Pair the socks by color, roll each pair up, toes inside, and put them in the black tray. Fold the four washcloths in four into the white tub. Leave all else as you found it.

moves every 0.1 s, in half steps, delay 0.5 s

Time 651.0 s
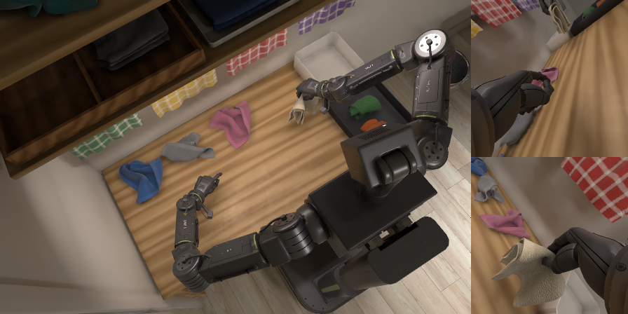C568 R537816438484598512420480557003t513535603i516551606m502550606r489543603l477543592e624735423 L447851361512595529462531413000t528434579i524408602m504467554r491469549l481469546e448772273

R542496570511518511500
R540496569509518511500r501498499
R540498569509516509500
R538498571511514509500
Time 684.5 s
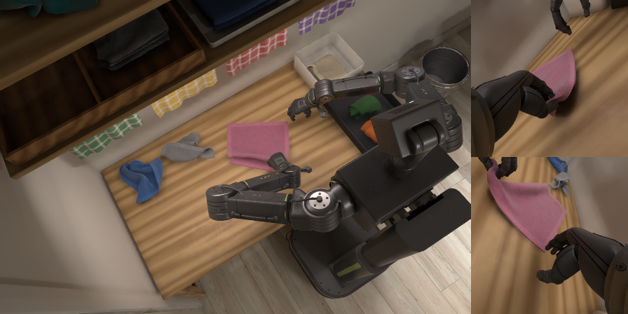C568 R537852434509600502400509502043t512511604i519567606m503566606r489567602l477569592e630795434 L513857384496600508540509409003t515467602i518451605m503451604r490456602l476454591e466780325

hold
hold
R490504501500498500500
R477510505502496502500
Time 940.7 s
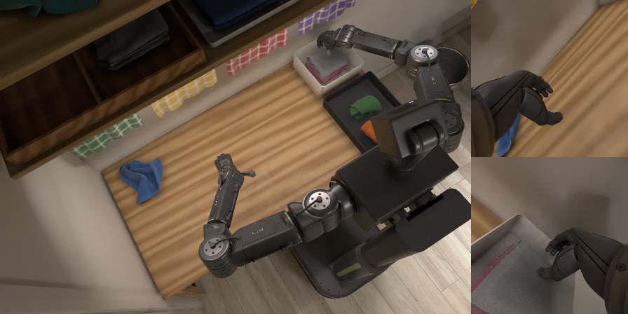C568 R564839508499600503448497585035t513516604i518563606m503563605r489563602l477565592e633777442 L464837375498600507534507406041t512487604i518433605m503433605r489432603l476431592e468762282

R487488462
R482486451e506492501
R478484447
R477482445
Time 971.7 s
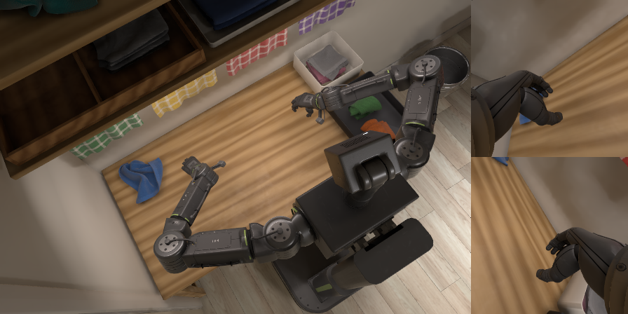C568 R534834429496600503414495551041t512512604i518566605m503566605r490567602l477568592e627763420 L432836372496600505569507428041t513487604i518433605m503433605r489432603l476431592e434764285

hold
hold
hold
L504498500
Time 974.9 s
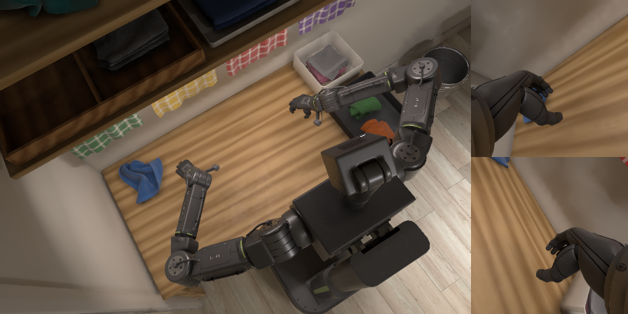C568 R534834429496600503414495551041t512512604i518566605m503566605r490567602l477568592e626763419 L428836370496600505569507427041t513487604i518433605m503433605r489432603l476431592e439784275

L422518466500502500500
L421522468
L421524470502502500500
L421526472502502502500
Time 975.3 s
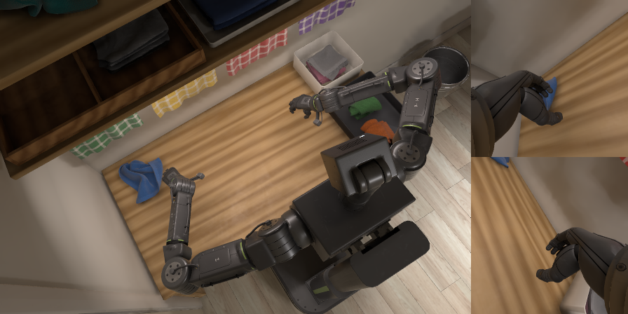C568 R533834429496600503414495551041t512512604i518566605m503566605r490567602l477568592e626763419 L413839363496600505567506426041t513487604i518433605m503433605r489432603l476431592e438779270

L423528474500502502500
L429528475500502502500
L436526480500502502500
L450522484500502502500
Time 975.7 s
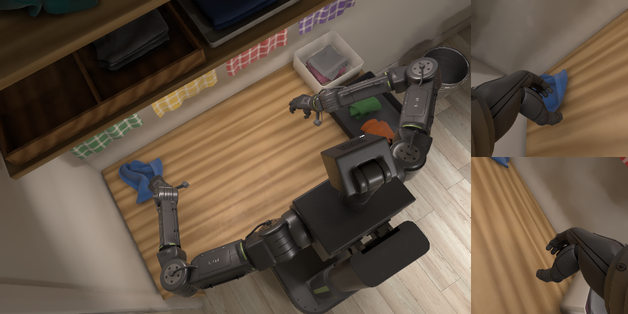C568 R533834429496600503414495551041t512512604i518566605m503566605r490567602l477568592e626763419 L399842357496600505566506425041t513487604i518433605m503433605r489432603l476431592e438777268

L463518489
L479510493
hold
hold
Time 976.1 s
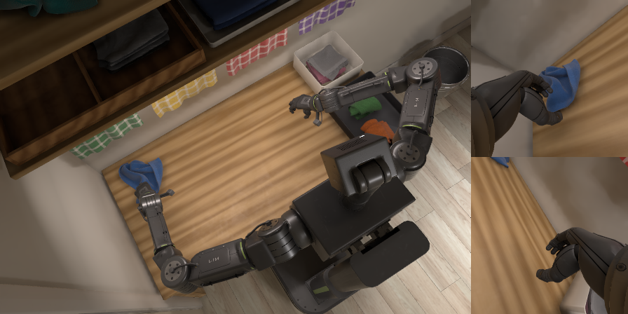C568 R533834429496600503414495551041t512512604i518566605m503566605r490567602l477568592e626763419 L386847352496600505565506424041t513487604i518433605m503433605r489432603l476431592e438780271

hold
L500500504
L497506512500502500500
L496512520500504500500
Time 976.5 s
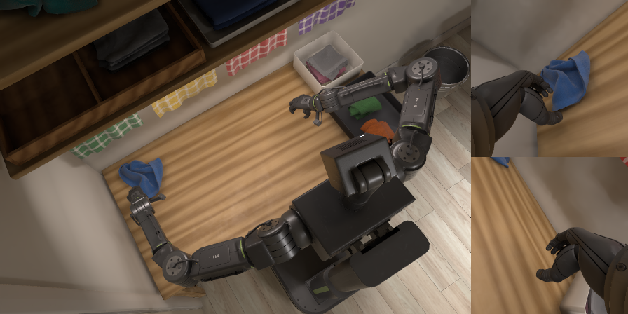C568 R533834429496600503414495551041t512512604i518566605m503566605r490567602l477568592e626763419 L377851350496600505564507423041t513487604i518433605m503433605r489432603l476431592e438783275

L495520526
L493526523500504500500
L496530520500504500500
L496532516500504502500
L499536512500504502500
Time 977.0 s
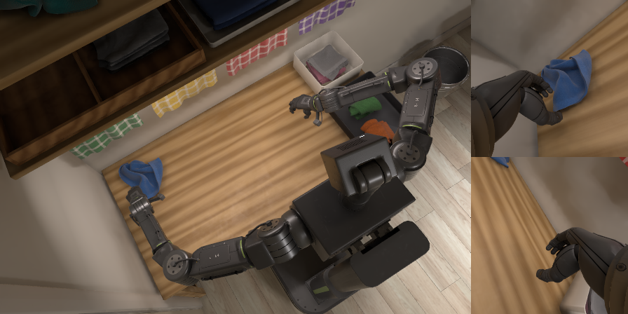C568 R533834428496600503414495551041t512512604i518566605m503566605r490567602l477568592e626763419 L376852350496600505564507423041t513487604i518433605m503433605r489432603l476431592e438784277

L499536510
L499536508500504500500
L499534506
L500530504500504500500
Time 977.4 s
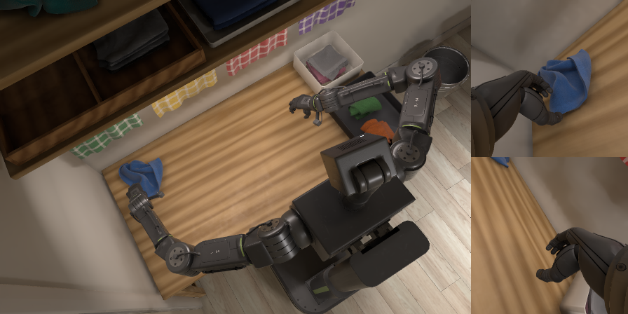C568 R533834429496600503414495551041t512512604i518566605m503566605r490567602l477568592e626763419 L375856355496600505562506422041t513487604i518433605m503433605r489432603l476431592e439788283

L502526502
L502518500
L502510498
hold
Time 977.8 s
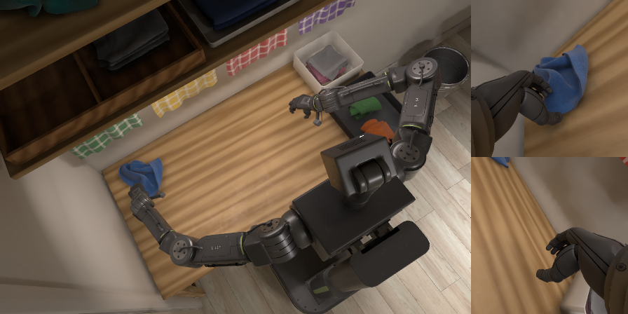C568 R533834429496600503414495551041t512512604i518566605m503566605r490567602l477568592e626763419 L374863357496600505560506420041t513487604i518433605m503433605r489432603l476431592e440792290

hold
L502504498500500500500
Lt500497500i500502500m500502500r500503500l500501500
Lt500495500i500505500m500504500r500505500l500504500
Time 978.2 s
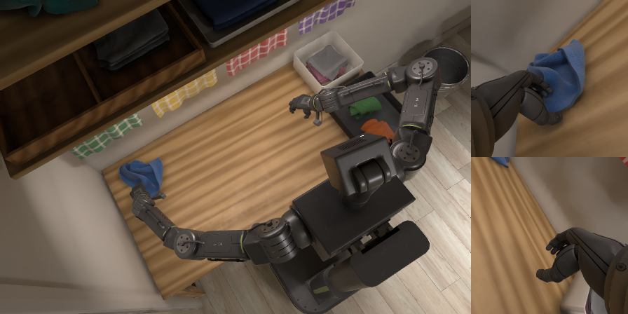C568 R533834429496600503414495551041t512512604i518566605m503566605r490567602l477568592e626763419 L374868358496600505558507419041t513487604i518433605m503434605r489433603l476431592e442795295

Lm500504501r500505500
Li500504500r500504499l501504500
Lt500501500i500500501m500499501r500504499l501504500
Lt500495499i500502500m500501500r500504500l500504500
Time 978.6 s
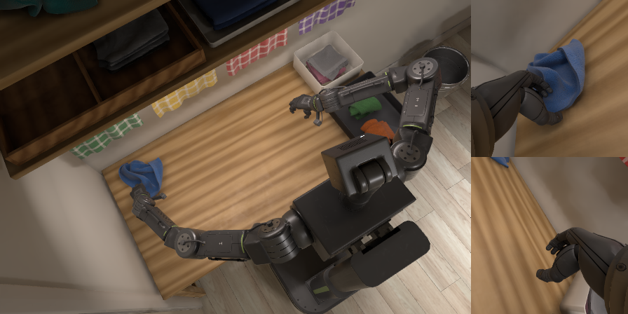C568 R534834429495600503414495551041t512512604i518566605m503566605r490567602l477568592e626763419 L374868358496600506558507419041t513487604i518433605m503434605r489433603l476431592e442796295

Lt501488498i500506499m500503500r500504500l500503500
Lt501485497i500508498m500504499l500502500
Li500507499m500505500r500503500l500502500
Lt500493498i500505499m500505500r500504500l500503500
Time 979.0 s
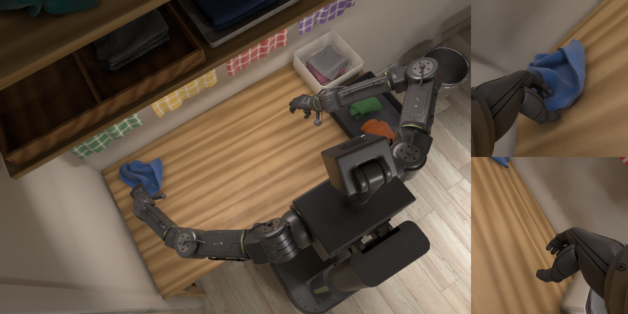C568 R534834429496600503414495551041t512512604i518566605m503566605r490567602l477568592e626763419 L374868358495600506558508419033t513483604i518438605m503436605r489437602l477436592e442796295

L504502497t500495499i500504499m500505500r500504500l500504500
Li500503499m500504500
Lt500497500i500503500m500504500r500503500l500503500
Li500504500
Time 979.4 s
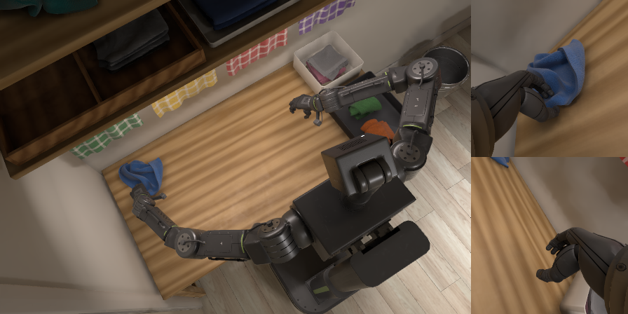C568 R534834429496600503414495551041t512512604i518566605m503566605r490567602l477568592e626763419 L374868358495600506558508419020t513473603i518443604m503437604r489441602l477440592e442796295

Lt500497499m500503500r500502500l500502500
Lt500496499i499505499m500504500r500503500l500503500
Lt500495499
hold
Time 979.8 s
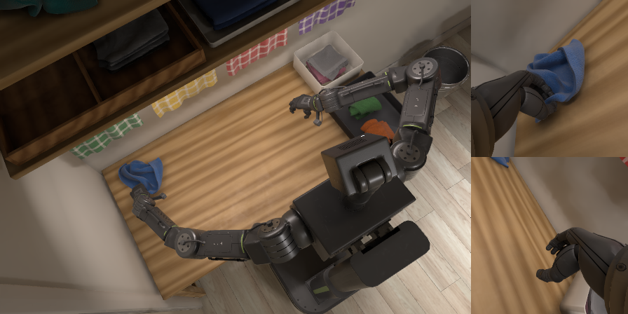C568 R534834429496600503414495551041t512512604i518566605m503566605r490567602l477568592e626763419 L374868358496600506558508419008t514466601i518447604m503442604r489445602l477444592e442796295

Li500505498m500503500r500502500l500501500
Lt501494498l500502500
Lm500504500r500502500
L507494493i500506499
L509486489
L516474484r500501500
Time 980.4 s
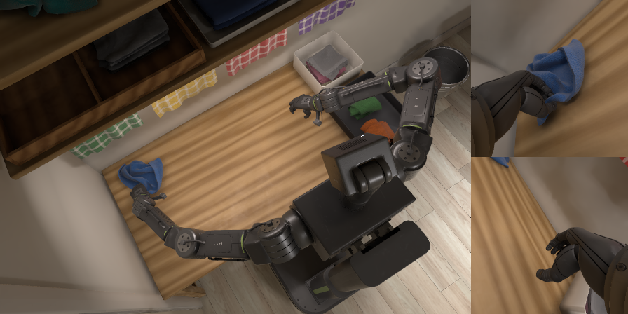C568 R534834429495600503414495551041t512512604i518566605m503566605r490567602l477568592e626763419 L374868358496600506558507419005t513465602i517449604m503446604r489450602l477448592e442796295

L520462482t500493498i500507498m501503500r500502500l500501500
L523458481
L522460483t500492497m500503499l500502500
L518468486i499508498r500501500
L513474492t500492497r500501500
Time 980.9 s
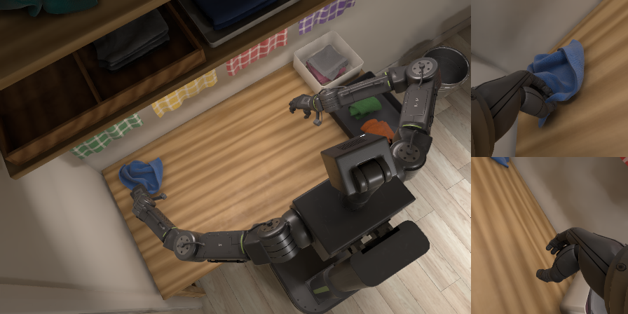C568 R533834429496600503414495551041t512512604i518566605m503566605r490567602l477568592e626763419 L374867357496600506558507419004t514466602i517449605m503447604r489451602l477450592e442795293

L509484495
Lt501491497i500508497m500503499r500501500l500501500
Lr500501500
hold
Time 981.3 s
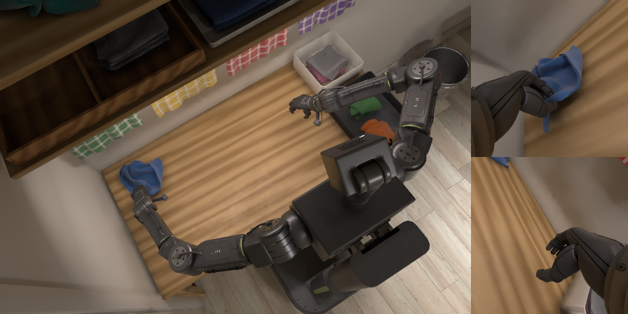C568 R533834428496600503414495551041t512512604i518566605m503566605r490567602l477568592e626763419 L378861354496600506559507419003t514465602i518449605m503449605r489453602l476451592e440791283

L502498498
L504498497
L515498494
L528496489500498500500
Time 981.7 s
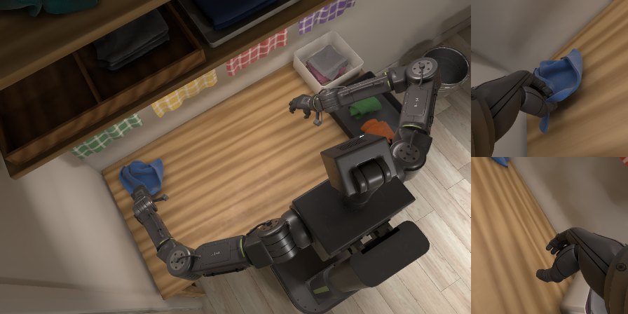C568 R533834429496600503414495551041t512512604i518566605m503566605r490567602l477568592e626763419 L379858353496600506558507419003t514465603i517450605m503449604r489454602l476453592e439788280

L546494484500496500500
L561492479500494500500
L569492478500494500500
L571494481500494500500
L570494485500494500500
L572496487500494498500
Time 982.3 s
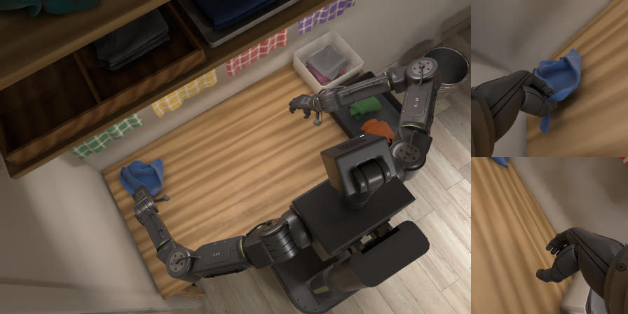C568 R533834429496600503414495551041t512512604i518566605m503566605r490567602l477568592e626763419 L381858352496600506559507419003t514465603i518450605m503449604r489454602l476453592e439787278

L572496491500494498500e503482474
L571496493500494498500
L571496495500492500500
L573496497502492500500
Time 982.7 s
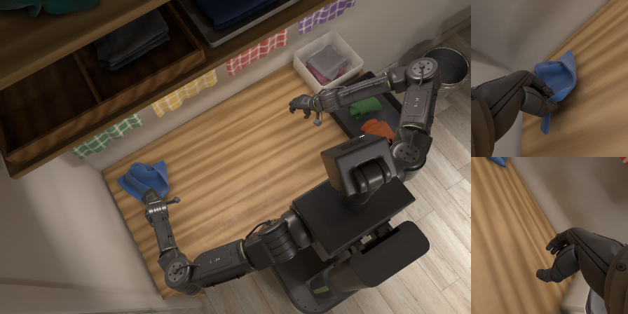C568 R533834428496600503414495551041t512512604i518566605m503566605r490567602l477568592e626763419 L391857349495600505562507422003t514465603i518450605m503449604r489454602l476453592e440783269

L573496499502492500500
L572496501500494500500
L574498505500494500500
L574498507500494498500
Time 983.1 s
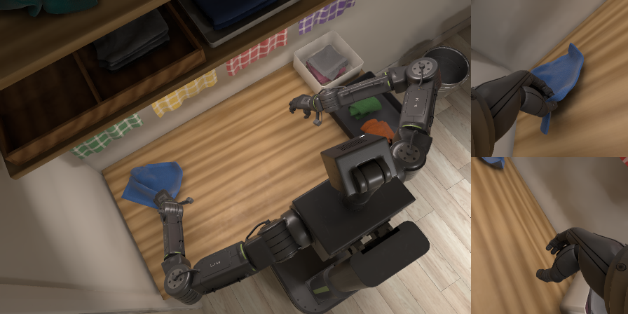C568 R533834429496600503414495551041t512512604i518566605m503566605r490567602l477568592e626763419 L403857348495600505565507424003t514465603i518450605m503449604r489454602l476453592e441780264

L571498509500494498500
L571498509500494500500
L569500513500494500500
L569500515500494500500
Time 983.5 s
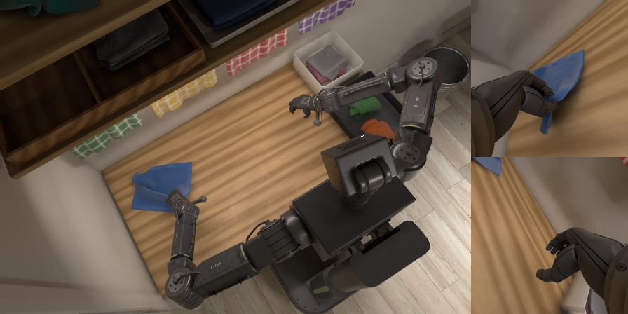C568 R533834429496600503414495551041t512512604i518566605m503566605r490567602l477568592e626763419 L416856348495600505568507427003t513465603i518450605m503449604r489454602l476453592e442780261

L569500515
L571500515500496500500
L570500517500496500500
L570500519500496500500
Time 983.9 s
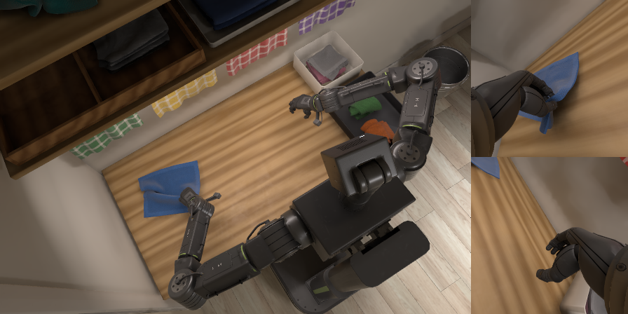C568 R533834429496600503414495551041t512512604i518566605m503566605r490567602l477568592e626763419 L428856350495600505571507430003t513465603i518450605m503449604r489454602l476453592e443784261

L568500521500496500500
L568500523500496500500e523548529
L564500522
L558500521500496500500
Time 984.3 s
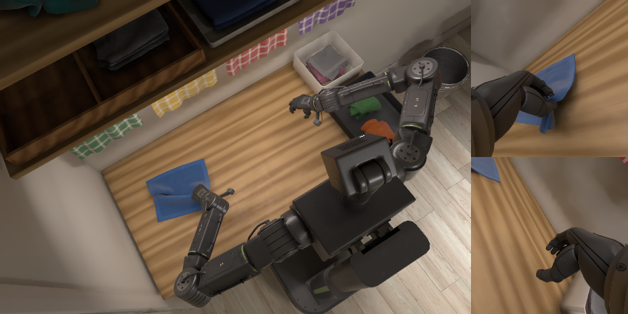C568 R533834429496600503414495551041t512512604i518566605m503566605r490567602l477568592e626763419 L440856353495600505573507432003t513465603i518450605m503449604r489454602l476453592e446791263

L546500518
L535500512
L521498507
hold
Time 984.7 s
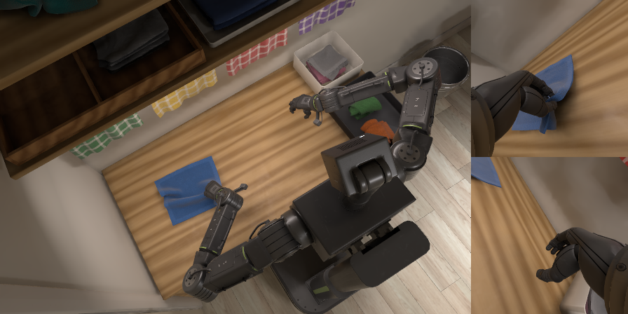C568 R534834429496600503414495551041t512512604i518566605m503566605r490567602l477568592e626763419 L452857356494600504575507434003t513465603i518450605m503449604r489454602l476453592e450800267

hold
hold
hold
hold
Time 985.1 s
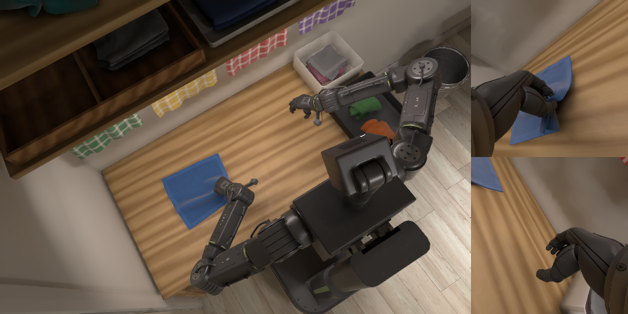C568 R534834429496600503414495551041t512512604i518566605m503566605r490567602l477568592e625763419 L460857360494600504576507435003t513465603i518450605m503449605r489454602l476453592e454806272

L500500498
L498500498
hold
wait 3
R502500500 L513500506500502500500
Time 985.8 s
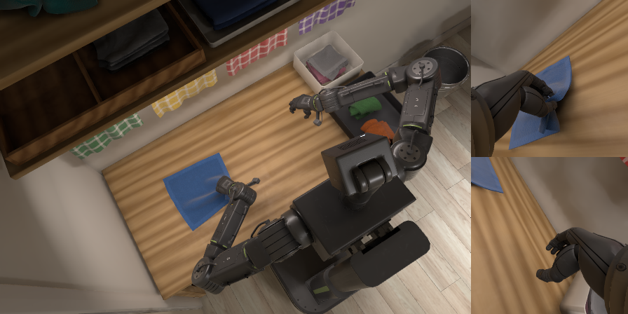C568 R534834429496600503414495551041t512512604i518566605m503566605r490567602l477568592e625763419 L461857361494600504576507435003t513465603i518450605m503449605r489454602l476453592e454807272

R502500502500502500500 L526500515500506500500
R503500506500504500500 L541498525500510500500
R503500508500504500500 L552498533502512500500
R505500511500504500500 L560498536502514500500e560560522
R505500511500504500500 L562498536500516500500e591576513
